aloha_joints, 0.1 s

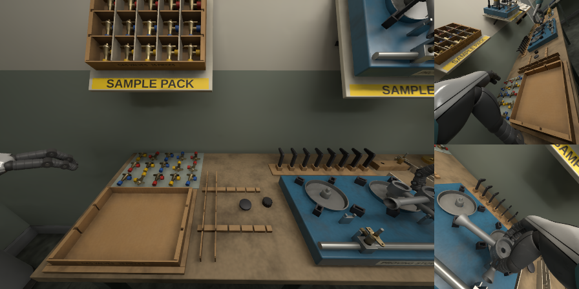R joints 105 103 -77 106 95 -66 -1, 441 -531 143, 1 2 -100, 100 6 1, 44, tips 15 15 124, 22 74 125, 4 74 125. L joints 123 105 -88 117 124 -66 -35, 410 384 186, 18 -19 -96, -65 72 -26, 96, tips 16 36 106, 21 -130 107, 4 -130 108. Torso joints 186. Base. Head 0 33. Camera 212 0 439, 84 0 -54, 0 -100 0
[2.143, 1.831, -1.531, 2.051, 2.169, -1.157, -0.618, 1.00, 0.016, 0.036, 0.106, 0.021, -0.130, 0.107, 0.004, -0.130, 0.108, 1.833, 1.801, -1.341, 1.842, 1.662, -1.152, -0.013, 0.46, 0.015, 0.015, 0.124, 0.022, 0.074, 0.125, 0.004, 0.074, 0.125, 0.186, 0.000, 0.000, 0.000, 0.000, 0.571]

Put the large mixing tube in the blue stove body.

[2.143, 1.831, -1.531, 2.051, 2.170, -1.157, -0.619, 1.00, 0.015, 0.036, 0.107, 0.021, -0.129, 0.107, 0.004, -0.130, 0.108, 1.827, 1.743, -1.347, 1.815, 1.778, -1.161, -0.225, 0.31, 0.016, 0.034, 0.121, 0.021, 0.062, 0.123, 0.004, 0.067, 0.124, 0.186, 0.000, 0.000, 0.000, -0.002, 0.572]
